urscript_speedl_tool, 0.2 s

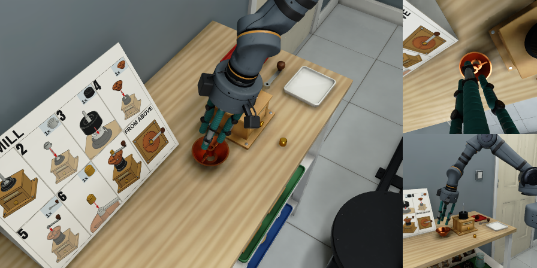R 15 770 579, -28 96 -3, 39 15 91, 38. Camera 864, -1 80 61, 100 1 0

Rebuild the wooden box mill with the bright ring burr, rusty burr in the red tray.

speedl(in_tool([-0.001, 0.001, 0.015, -0.08, -0.13, -0.01]), a=5)
rq_move(178)
